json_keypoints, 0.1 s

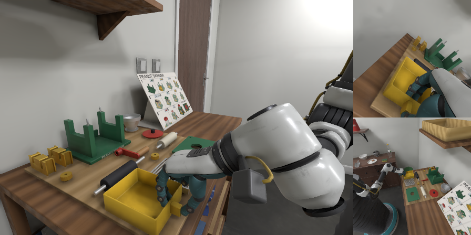R 396 -411 49, 7 -20 -98, 34 -92 21, 24, tips 15 25 125, 24 64 126, 7 64 126, -10 40 66, -22 39 60. Base. Camera 576 -223 303, -66 -69 -29, -73 68 2
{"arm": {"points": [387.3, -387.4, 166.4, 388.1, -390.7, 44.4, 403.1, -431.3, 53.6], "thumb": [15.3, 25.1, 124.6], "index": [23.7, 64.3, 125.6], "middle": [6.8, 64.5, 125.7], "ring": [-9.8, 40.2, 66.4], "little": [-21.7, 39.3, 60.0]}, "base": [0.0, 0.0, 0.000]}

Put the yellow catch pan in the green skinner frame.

{"arm": {"points": [387.3, -387.4, 166.0, 390.9, -398.1, 45.7, 400.4, -423.9, 51.5], "thumb": [16.3, 38.1, 121.6], "index": [22.7, 60.3, 124.6], "middle": [5.8, 58.5, 123.7], "ring": [-9.8, 40.2, 63.4], "little": [-20.7, 39.3, 58.0]}}
